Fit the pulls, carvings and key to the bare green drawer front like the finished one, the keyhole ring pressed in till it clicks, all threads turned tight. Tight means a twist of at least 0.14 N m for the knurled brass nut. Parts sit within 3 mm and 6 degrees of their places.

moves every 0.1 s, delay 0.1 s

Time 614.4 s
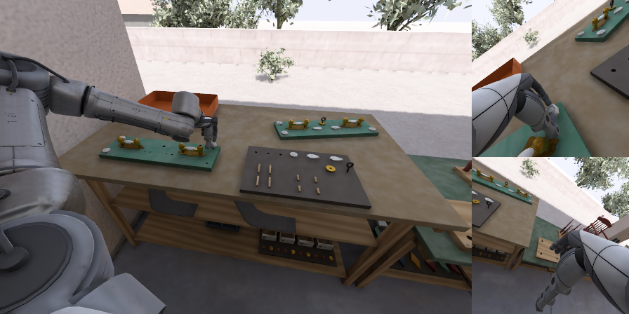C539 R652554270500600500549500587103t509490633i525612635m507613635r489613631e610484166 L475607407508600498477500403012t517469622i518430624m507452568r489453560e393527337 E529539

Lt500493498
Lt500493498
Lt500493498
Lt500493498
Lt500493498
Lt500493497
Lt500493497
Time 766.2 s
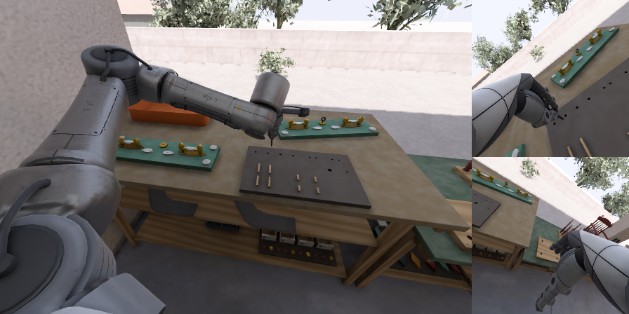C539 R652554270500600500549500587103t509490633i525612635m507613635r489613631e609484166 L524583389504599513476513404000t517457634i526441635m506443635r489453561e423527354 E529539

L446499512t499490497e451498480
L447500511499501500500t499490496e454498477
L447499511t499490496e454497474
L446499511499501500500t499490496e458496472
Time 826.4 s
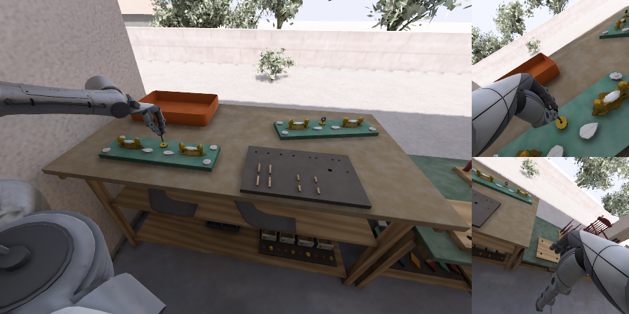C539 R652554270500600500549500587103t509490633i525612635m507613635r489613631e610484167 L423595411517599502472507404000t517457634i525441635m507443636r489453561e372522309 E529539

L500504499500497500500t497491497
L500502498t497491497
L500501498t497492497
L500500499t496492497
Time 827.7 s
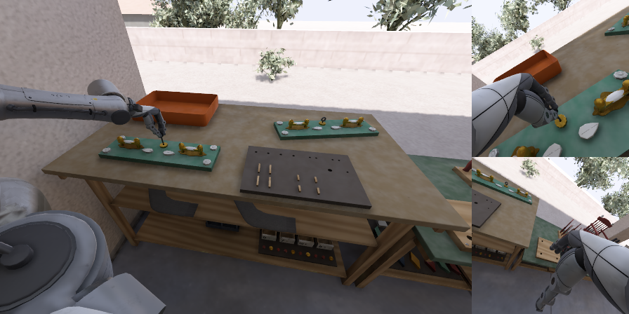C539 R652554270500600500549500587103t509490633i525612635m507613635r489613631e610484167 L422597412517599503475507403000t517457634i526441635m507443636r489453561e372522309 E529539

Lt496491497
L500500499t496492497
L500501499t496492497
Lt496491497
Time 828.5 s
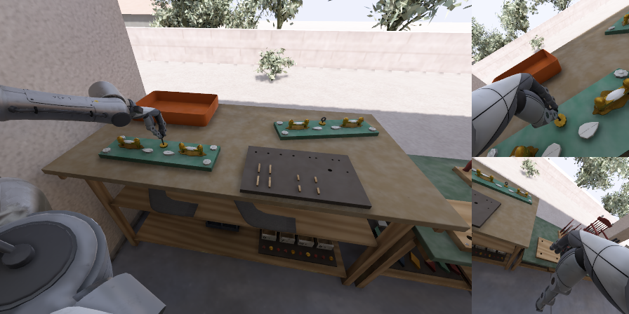C539 R652554270500600500549500587103t509490633i525612635m507613635r489613631e610484167 L422598412517599503475507403000t517457634i526441635m507443636r489453561e372522310 E529539

L500499499500500500500t497488496i499505498m500507496
Lt497488496
Lt497488495
Lt497488496
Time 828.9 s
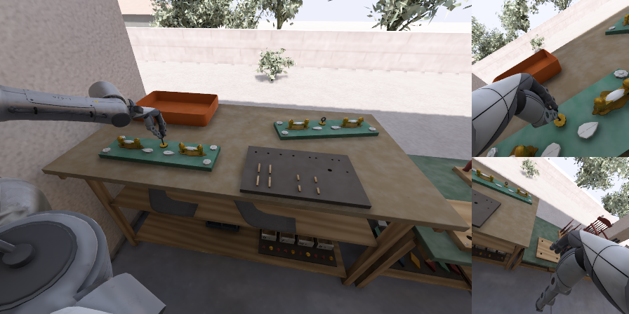C539 R652554270500600500549500587103t509490633i525612635m507613635r489613631e610484167 L422598412517599503476507403000t517457634i526442635m507443635r489453561e372522310 E529539

Lt496488496
Lt496488496
Lt496491497i499504499m499506497r500500499
L500499499t496492497i499503499
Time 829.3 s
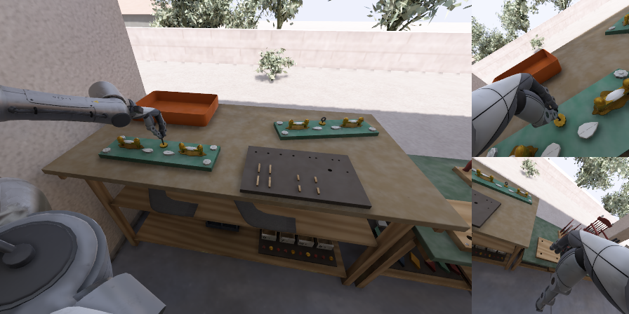C539 R652554270500600500549500587103t509490633i525612635m507613635r489613631e610484167 L422598412517599503476507403000t517457634i526441635m507443635r489453560e372522310 E529539

L500498499t496492497m499505498
L500497500t496492498
L499497500t497492497
Lt497491497
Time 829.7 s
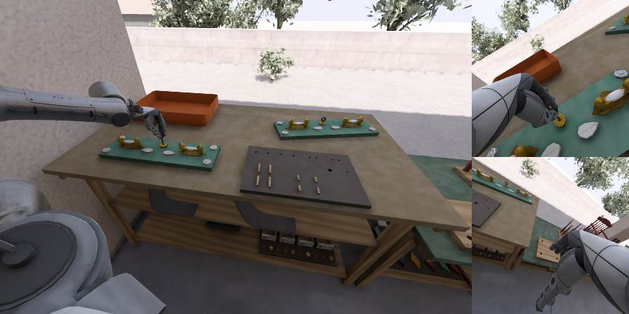C539 R652554270500600500549500587103t509490633i525612635m507613635r489613631e610484167 L422598412517599503476507403000t517457634i525441635m507443636r489453560e372522309 E529539

Lt497491497
L500499499t496492497
Lt496492497
Lt496492497
Lt497492497
Lt497492497
Lt497492497
Lt497492497
L501500499t497492498
Lt497492498
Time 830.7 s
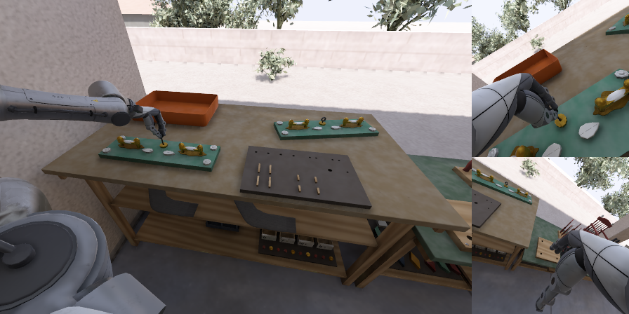C539 R652554270500600500549500587103t509490633i525612635m507613635r489613631e610484167 L422598412517599503476507403000t517457634i525441635m507443636r489453560e372522310 E529539

L500500499t497491497
L500500499t497491497
L500501499t497491497
Lt497492497
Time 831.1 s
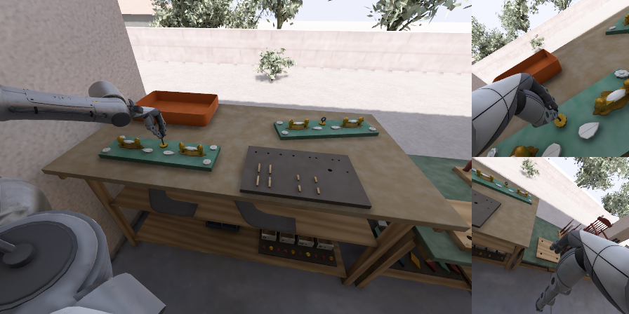C539 R652554270500600500549500587103t509490633i525612635m507613635r489613631e610484167 L422598412517599503476507403000t517457634i525441635m507443636r489453560e372522310 E529539

L500502499t497491497i500504499m499506497
Lt497489496i499505498
L500499499t497488496i499506498m499507496
Lt496488496
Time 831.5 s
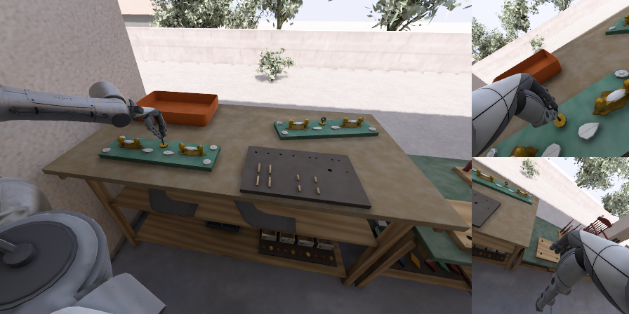C539 R652554270500600500549500587103t509490633i525612635m507613635r489613631e610484167 L422598412517599503476507403000t517456634i526441635m506443636r489453560e372522310 E529539

Lt496488496
Lt496488496
Lt496488496
Lt496488496
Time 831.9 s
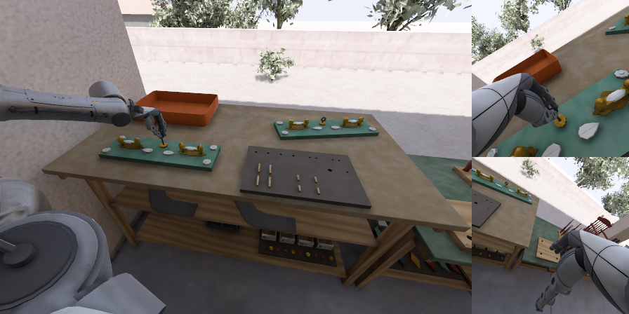C539 R652554270500600500549500587103t509490633i525612635m507613635r489613631e610484167 L422598412517599503476507403000t517457634i526441635m506443635r489453560e372522310 E529539

Lt496491497i499504499m500505498
L499500499t496489496i499505498m500506497
L498500498t496487495i499507497m500507496
L498501498t496485494m500509496
Lt496484493i498507497
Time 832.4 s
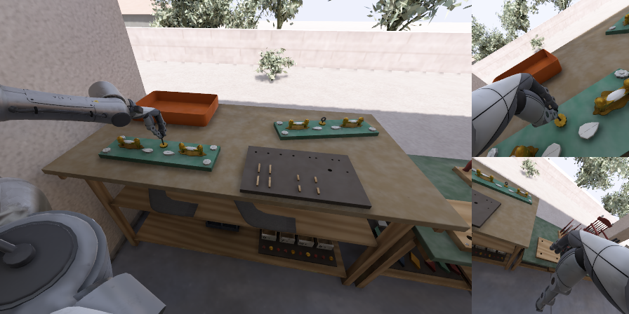C539 R652554270500600500549500587103t509490633i525612635m507613635r489613631e610484167 L422598412517599503476507403000t517456634i526441635m506443635r489453560e372522309 E529539

L500502499500500501500t496484494m499509495
Lt496485494
L500502499t496485494i498508497
Lt496485494
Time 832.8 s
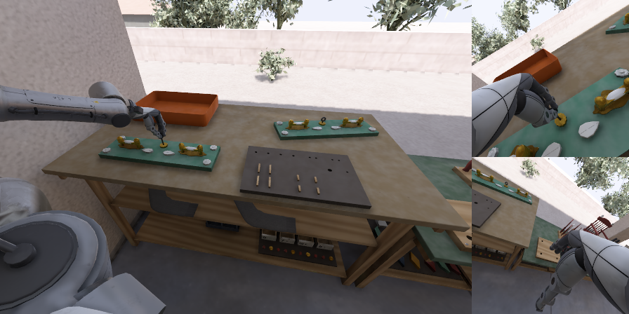C539 R652554270500600500549500587103t509490633i525612635m507613635r489613631e610484167 L422599412516599503476507403000t518456634i526441635m506443635r489453560e372522310 E529539

Lt496485494
Lt496485494
Lt496486495
Lt495486495
Lt496484494i498509497m500510495
Lt496483493
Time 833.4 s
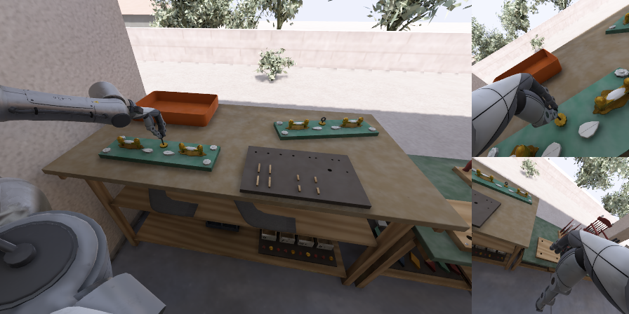C539 R652554270500600500549500587103t509490633i525612635m507613635r489613631e610484167 L422599412516599503476507403000t518456634i525441635m506443635r489453560e372522310 E529539

L500503499t496482493
L500504499t495483493
Lt495483493
Lt495483493i498510496
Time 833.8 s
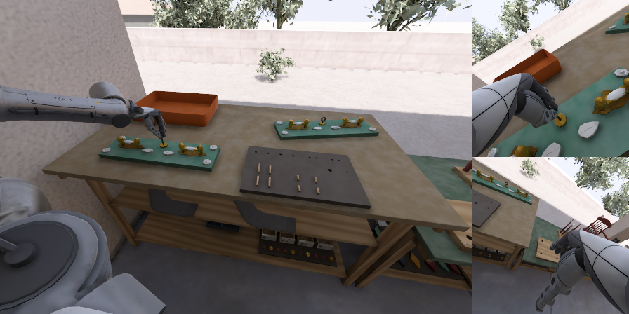C539 R652554270500600500549500587103t509490633i525612635m507613635r489613631e610484167 L422599412516599503475507403000t518456634i525441635m507443635r489453560e372522310 E529539

Lt495483494
Lt495484494
Lt495483493
Lt495483493
Lt495483493
Lt494484493
L500505499t494484493
Lt494484493
L499506499t494484494
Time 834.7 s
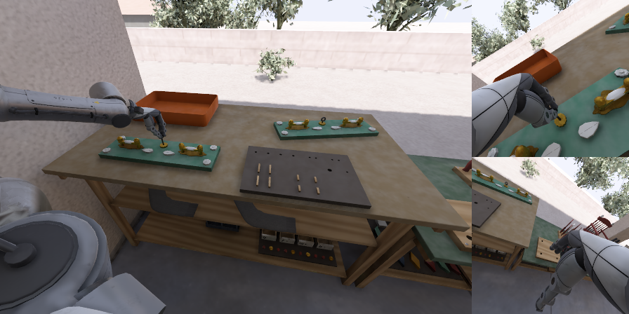C539 R652554270500600500549500587103t509490633i525612635m507613635r489613631e610484167 L422599412516599503475507403000t518455633i525441635m507443635r489453560e372522310 E529539

L499506499t494484494
Lt494484494
Lt494484494
Lt494484494
